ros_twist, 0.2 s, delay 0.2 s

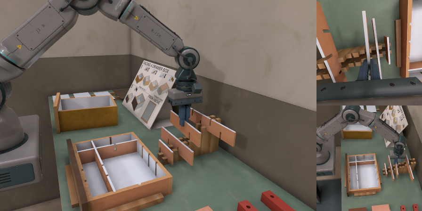R 633 -127 981, 1 -1 -100, -100 8 -1, 5. Base. Camera 221 -760 1297, 42 85 -32, 90 -44 1

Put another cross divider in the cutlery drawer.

twist: {linear: {x: -0.220, y: -0.016, z: -0.012}, angular: {x: 0.00, y: 0.00, z: -1.35}}
gripper: {position: 0.000}
cmd_vel: {linear: {x: 0.000, y: 0.000}, angular: {z: 0.00}}
